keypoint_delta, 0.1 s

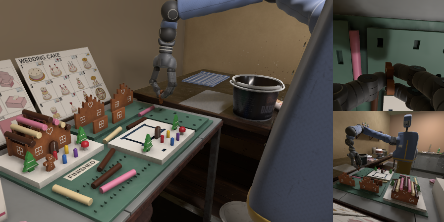R -8 386 1232, -7 98 -20, 88 -4 -47, 5, tips 0 -13 177, 15 14 178, -15 15 178. Camera 503, 1 36 93, 100 -4 0

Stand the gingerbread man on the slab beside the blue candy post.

R502490451506501496497501501t500509497i500493497m500493498
